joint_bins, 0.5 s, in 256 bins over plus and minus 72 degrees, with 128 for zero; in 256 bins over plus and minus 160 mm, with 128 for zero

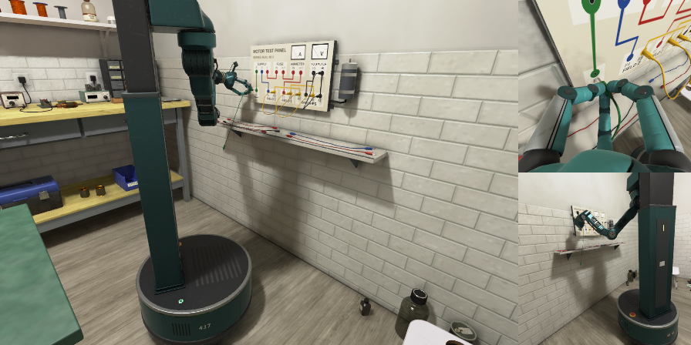R joints -78 39 99 -57 -68 159, 406 462 1016, 90 -14 -41, -31 -86 -40, 6, tips 0 -8 150, 11 7 151, -12 7 152. Torso joints 518. Base. Camera -40 -1054 1133, 30 88 -37, 95 -32 1

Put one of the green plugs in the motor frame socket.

129 128 128 128 129 128 0 128 128 128 128 128 128 128 128 128 128 128 128 128
